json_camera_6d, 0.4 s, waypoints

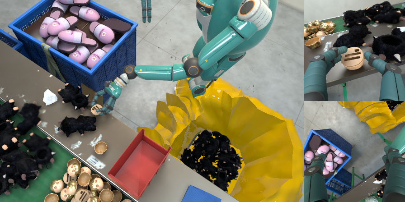R -36 -432 1117, -6 48 88, 18 87 -46, 126, tips 0 -75 146, 12 74 147, -12 74 147. L -262 31 1150, -68 73 -5, -66 -58 49, 43, tips 0 30 146, 12 -23 145, -12 -36 147. Camera 1824, 6 -48 -87
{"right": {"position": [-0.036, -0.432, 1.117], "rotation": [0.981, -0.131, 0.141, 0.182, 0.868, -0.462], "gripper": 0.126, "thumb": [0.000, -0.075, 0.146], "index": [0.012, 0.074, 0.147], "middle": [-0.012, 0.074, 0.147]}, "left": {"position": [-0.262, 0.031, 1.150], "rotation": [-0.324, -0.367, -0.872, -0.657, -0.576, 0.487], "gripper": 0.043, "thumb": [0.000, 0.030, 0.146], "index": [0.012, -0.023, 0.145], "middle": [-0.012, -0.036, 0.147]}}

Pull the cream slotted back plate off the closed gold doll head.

{"right": {"position": [-0.038, -0.434, 1.118], "rotation": [0.981, -0.131, 0.140, 0.182, 0.866, -0.465], "gripper": 0.126, "thumb": [0.000, -0.075, 0.146], "index": [0.012, 0.074, 0.147], "middle": [-0.012, 0.074, 0.147]}, "left": {"position": [-0.255, 0.002, 1.113], "rotation": [-0.326, -0.369, -0.871, -0.657, -0.574, 0.489], "gripper": 0.027, "thumb": [0.000, 0.017, 0.142], "index": [0.012, -0.019, 0.144], "middle": [-0.012, -0.018, 0.143]}}
